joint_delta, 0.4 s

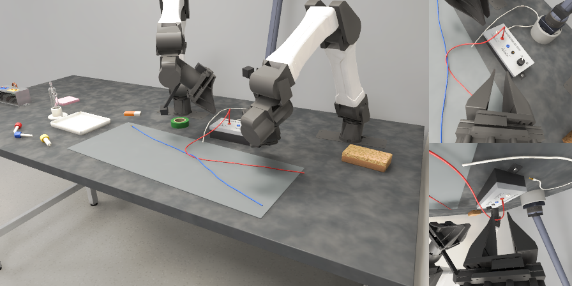R joints 28 0 118 70 38 -101, 223 -93 95, -44 66 -61, -82 -57 -1, 27. L joints 23 30 94 79 45 57, 280 49 102, -53 -54 -65, -70 71 -2, 22. Camera 1111 371 445, -81 -41 -42, -45 89 -2

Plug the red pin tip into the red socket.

R479486431590553481500 L494478470530529511500
